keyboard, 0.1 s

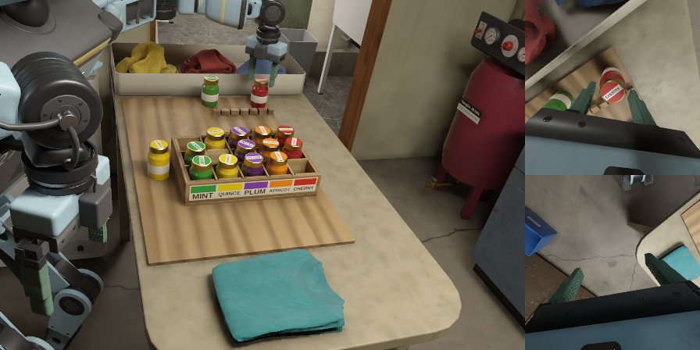R -161 431 417, 0 100 0, 21 0 98, 110. L 79 602 1412, 0 100 0, 89 0 -46, 58. Base. Camera 1470, 7 55 83, 99 -13 0

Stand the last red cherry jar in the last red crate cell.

L> f1
